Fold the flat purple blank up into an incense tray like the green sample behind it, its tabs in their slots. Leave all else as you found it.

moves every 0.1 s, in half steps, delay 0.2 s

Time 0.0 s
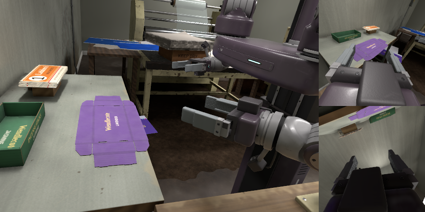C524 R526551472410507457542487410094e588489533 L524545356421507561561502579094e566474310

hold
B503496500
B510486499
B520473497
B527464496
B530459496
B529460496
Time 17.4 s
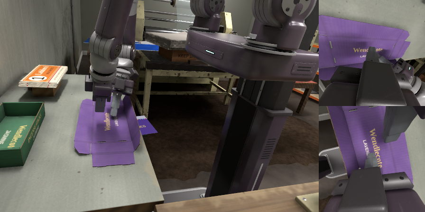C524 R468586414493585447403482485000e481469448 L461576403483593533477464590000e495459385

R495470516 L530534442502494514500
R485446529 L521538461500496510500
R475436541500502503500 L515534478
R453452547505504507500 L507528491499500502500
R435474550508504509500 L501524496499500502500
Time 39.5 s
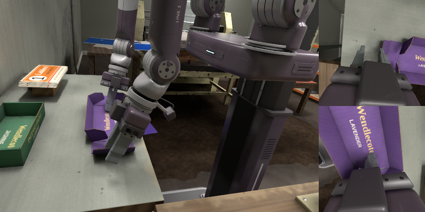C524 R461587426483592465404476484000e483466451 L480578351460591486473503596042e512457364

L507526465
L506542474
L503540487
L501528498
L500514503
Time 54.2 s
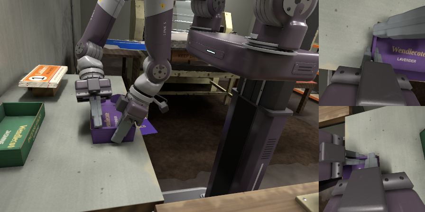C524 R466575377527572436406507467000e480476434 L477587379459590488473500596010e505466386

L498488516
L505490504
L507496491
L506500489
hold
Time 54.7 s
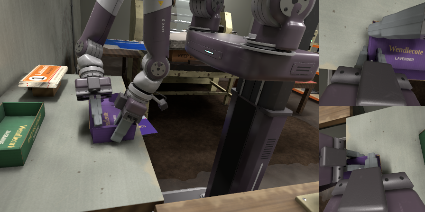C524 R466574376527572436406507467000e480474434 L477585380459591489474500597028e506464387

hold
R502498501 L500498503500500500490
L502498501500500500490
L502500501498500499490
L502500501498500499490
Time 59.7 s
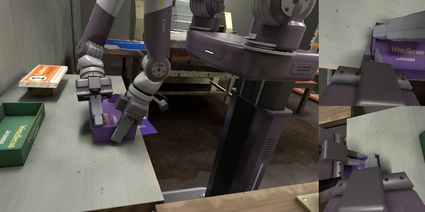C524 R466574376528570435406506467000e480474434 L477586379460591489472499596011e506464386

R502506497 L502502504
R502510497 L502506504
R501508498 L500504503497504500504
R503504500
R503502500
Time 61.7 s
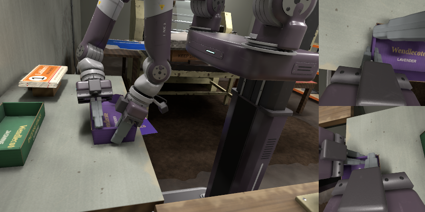C524 R466576376528569433406505466000e479477434 L477587379458590488472500596010e505466386

L501510506
hold
hold
hold
R502530497
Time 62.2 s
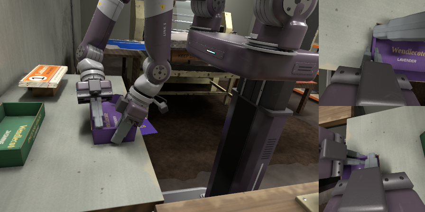C524 R466576376528568433406505466000e479478435 L477587379458590488472500596010e505466386

hold
hold
R502510497503500500500 L500504503500504497518
R502494497500500500500 L500500503
R504490498 L496494512501504498500
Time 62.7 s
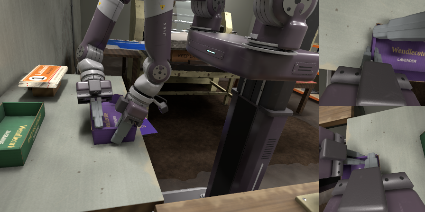C524 R466576376528568432406505466000e479478435 L477587379458590488472500596010e505466386

R504492498 L498488519
L505490507500500500497
L507496491
hold
hold
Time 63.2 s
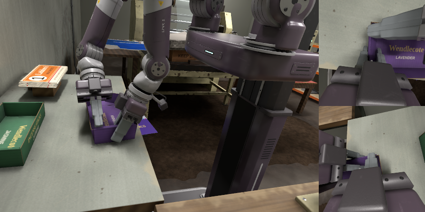C524 R466575376528568432406505466000e479476434 L477586381459591489473500596026e506464388

hold
L502498501500502500490
L503498500500502500490
L503500500500500500491
L502500501498500499491
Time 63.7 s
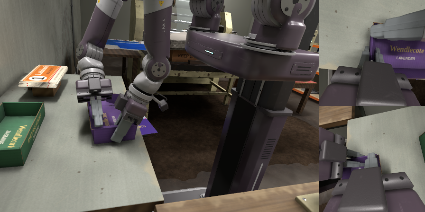C524 R466575376528568432406505466000e479476434 L477586379459591489474500596018e506464386

hold
L500498503499502502495
L500498503
hold
hold
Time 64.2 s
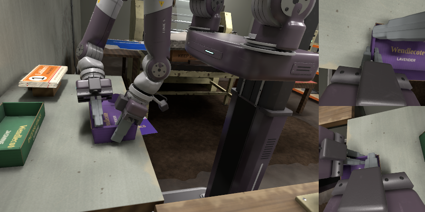C524 R466575376528568433406505466000e479476435 L477586379459591489473500596011e506464386

R502506497 L499504504
R502510497 L499508504
R504508498
L502500504498504499500
L502500504497504498504
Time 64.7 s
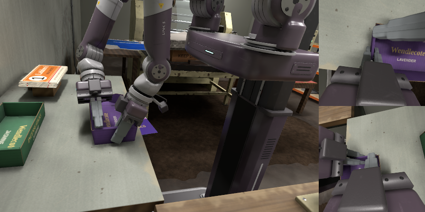C524 R466576376528568433406505466000e479477435 L477587379459590489472499596012e505465386

hold
hold
hold
R504510498 L502504504
R504516498 L502508504
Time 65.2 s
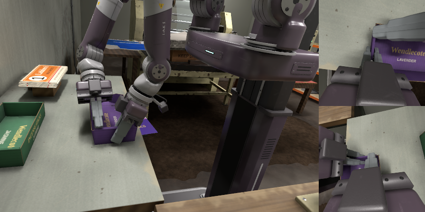C524 R466576376528568432406505466000e479477435 L477587379459590488472500596011e505465386

R502518497
hold
L499506504500504497504
hold
hold
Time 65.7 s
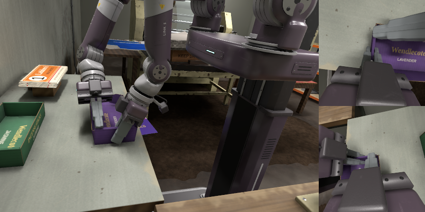C524 R467576376529567431406505465000e479478435 L477587379458590488472500596011e505466386

hold
R502522497 L501508506
R502526497 L499510504
hold
hold
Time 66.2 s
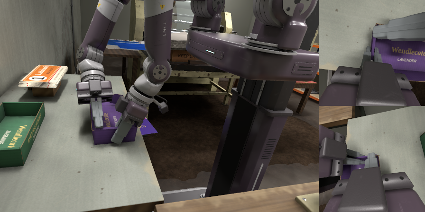C524 R467576376529567431406504465000e479478435 L477587379458590488472500596011e505466386

R502528497
R502530497
hold
hold
R502530497
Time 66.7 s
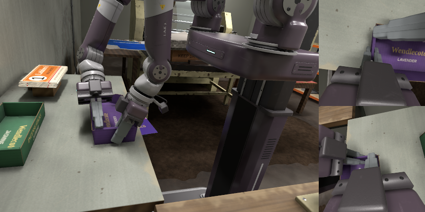C524 R466576376529566430406504465000e478479435 L477587379458590487472501596011e505466386

hold
hold
hold
hold
hold
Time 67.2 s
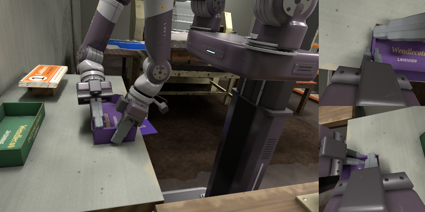C524 R466576376529566430406504465000e478479435 L477587379458590487472501596011e505466386

hold
hold
hold
hold
L502504501502496497508
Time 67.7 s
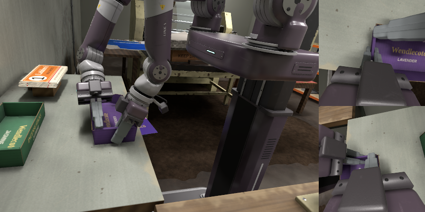C524 R466576376529566430406504465000e478479435 L477587379458590487472501596011e505466386

L501498498502492497500
L501496498501494498500
hold
hold
hold
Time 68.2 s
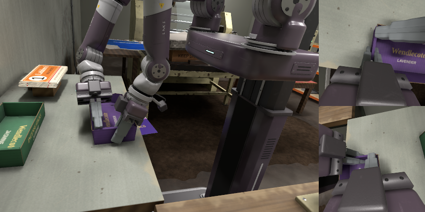C524 R466576376529566430406504465000e478479435 L477587379460591486468500595011e505465386

hold
hold
hold
hold
hold
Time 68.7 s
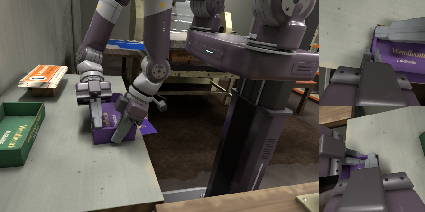C524 R466577376529566430406504465000e478479435 L477587378460591486468500595011e505465386

hold
hold
hold
hold
hold
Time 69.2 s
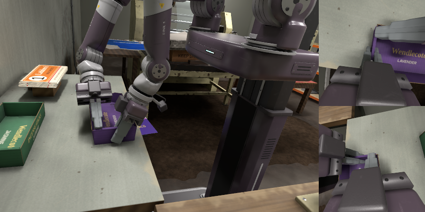C524 R466577376529566430406504465000e478479435 L477587378460591486468500595011e505465386

hold
hold
hold
hold
hold
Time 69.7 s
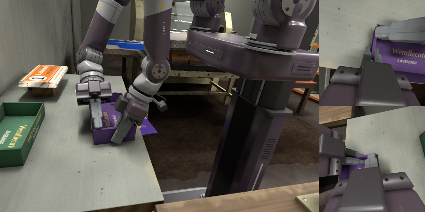C524 R466577376529566431406504465000e478479435 L477587378460590486468500595011e505465386

hold
hold
hold
hold
hold
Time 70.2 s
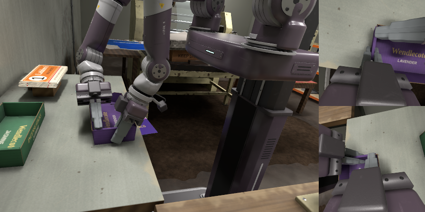C524 R466577376529566431406504465000e478480435 L477587378460590486468500595011e505465386

hold
hold
R507506498503500500500
R503490502500500500500
R499468517
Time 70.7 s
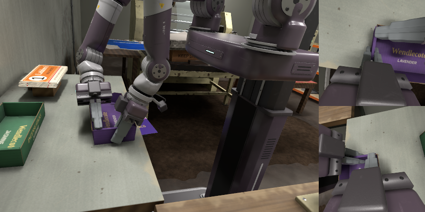C524 R466577376529566431406504465000e478480435 L477587378460590486468500595011e505465386

R496452540502500501511 L502498501500500500510
R493458566509500505500 L503498502500500500503
R491470582517500508513
R492482591521498509500
R494490592521498509512
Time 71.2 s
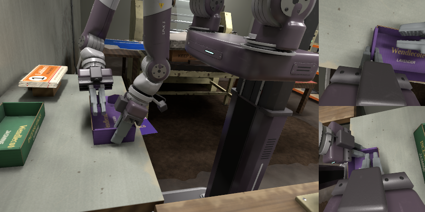C524 R464568387527569433406503466022e478469440 L477587378460591487468500595014e505465387

R494492592521500509500
R492492593523500510512 L503500500
R492496593524500509500
R491500592524500509511
R485508590524500511500
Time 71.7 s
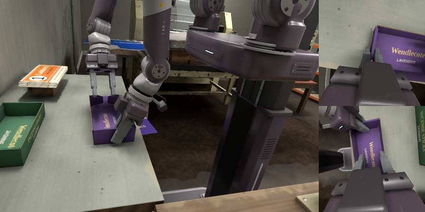C524 R462566412520583448406502467046e477456451 L477587378460591487468500595014e505465387

R483516586523500510508
R484518574519500508500
R488518560517500508500
R493510535
hold
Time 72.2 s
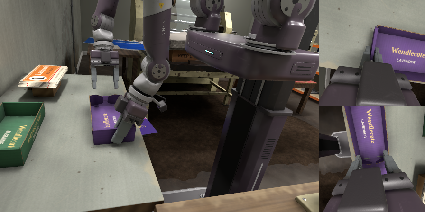C524 R458569434512593464405500468065e476452460 L477587378460591486468500595014e505465387

R502500501503500500500
hold
hold
hold
hold
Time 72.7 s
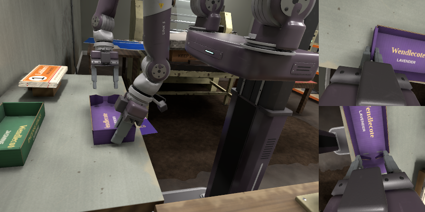C524 R457570437511594468405500468065e476452461 L477587378460591486468500595014e505465387

hold
R503500502 L503498500
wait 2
R503498500
hold
R502500501500500500497
R500512510
R498524519
R499524514
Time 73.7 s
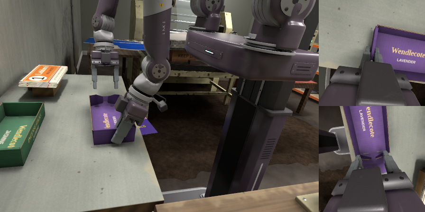C524 R457570437511594468405500468062e476452462 L477587378460591486468500595014e505465387

R502520507
R502518501
R504514498
R507508491
R508506483500502500496
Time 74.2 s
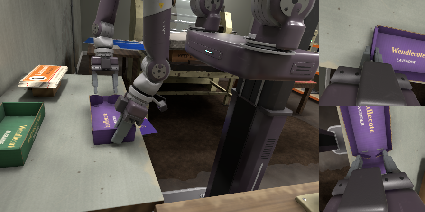C524 R456577440511594468405500468062e473457463 L477587378460591486468500595014e505465387

R507506485
R504506488
hold
hold
R502504497
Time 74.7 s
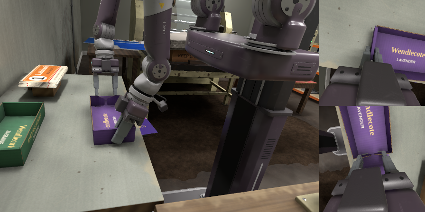C524 R457577437511594467405500469057e473458461 L478587378460591486468500595014e505465387

hold
hold
hold
R503506500
R501508498500500500495
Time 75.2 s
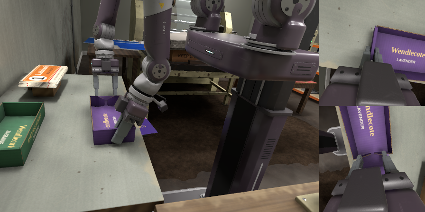C524 R457577437511594467405500469057e474458461 L477587378460591486468500595014e505465386

R501510498
R501510498502500501492
hold
hold
hold
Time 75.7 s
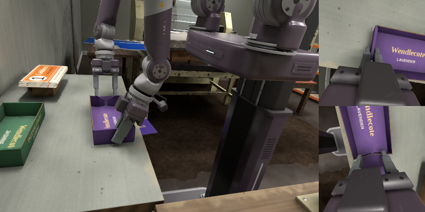C524 R457577437510594467405499469057e473458461 L478587378460591486468500595014e505465386

hold
hold
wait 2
R503508500 L504492498490498497504
L508486496482498494500
hold
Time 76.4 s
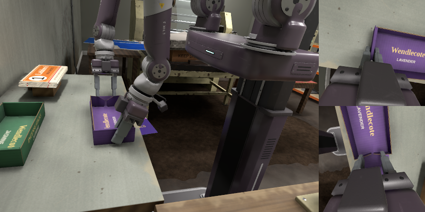C524 R457578437511594467405500469049e473458461 L478587378460591485468501595015e505465386

L501496498496500499500
hold
hold
hold
L502500501500500500491
hold
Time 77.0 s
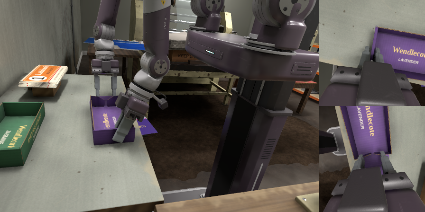C524 R457578437510594467405500469049e473458461 L478585378463590478467509594018e505464390

L500498500
hold
hold
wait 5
L502504501
L502508501
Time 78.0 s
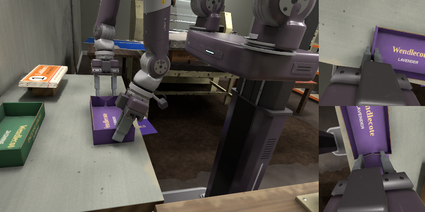C524 R457578437510594467405500469049e473458461 L478585378463590479467509594011e505464390

L502510501
L503514500
hold
hold
hold
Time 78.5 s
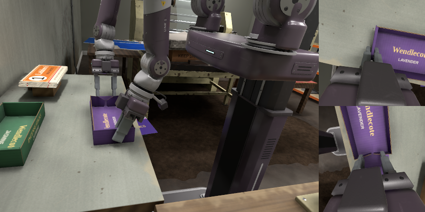C524 R457578437510594467405499469049e473459461 L478585378462590479467508594012e505464390

L502514501
L502518501
L502518501
L502518501
hold
hold
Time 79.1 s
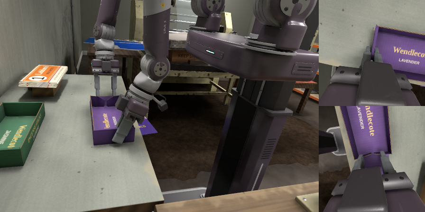C524 R457578437510594467405499469049e473459461 L478586378462590479467508594012e504465390

L502514501
hold
L503512500498500499495
L502512497
L504512495498500499504
hold
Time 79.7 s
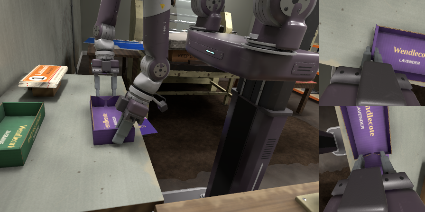C524 R457578437510594467405499469049e473459461 L478587378462590479467508594011e504466390

hold
L505514494
L505518494
hold
hold
L502506497497500498510
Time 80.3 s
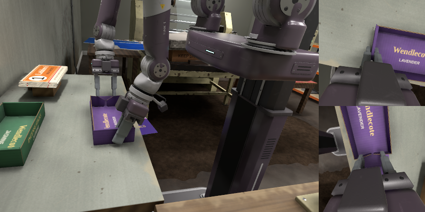C524 R457578437510594467405499469049e473459461 L478587378462590480467507594011e504466389

R503508500502498501504 L503496500497500498506
L500490503498500499500
R503508500500500500500 L500486503
L502486501502500501500
L500488500
L501492498
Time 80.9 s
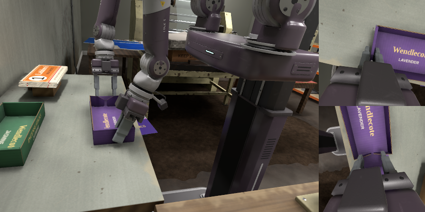C524 R457578437510594467405499468052e473458461 L478585378463590479467508594017e505464390

hold
hold
L502500501500500500490
hold
hold
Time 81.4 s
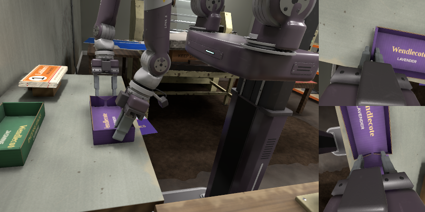C524 R457578437510594467405499468052e473458461 L478584378462590480467507594017e505462390

L501500498
hold
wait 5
L501508498
L501514498
L501522498502500501500
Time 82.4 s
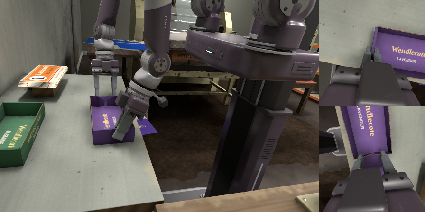C524 R457578437510594466405499468052e473458461 L478584378462590480467507594010e505462389

L502528497
L502530497503500500500
L502532497504500501504
L502534497504500501500
L502534497504500501500
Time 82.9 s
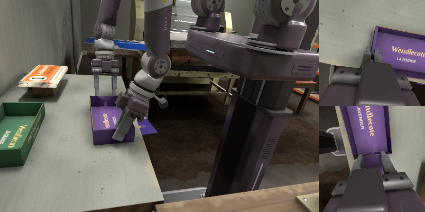C524 R457578437510594466405499469052e473459461 L478584378462591482467505594011e505463388

L502528497503500500490
L502524497500498497504
hold
hold
hold
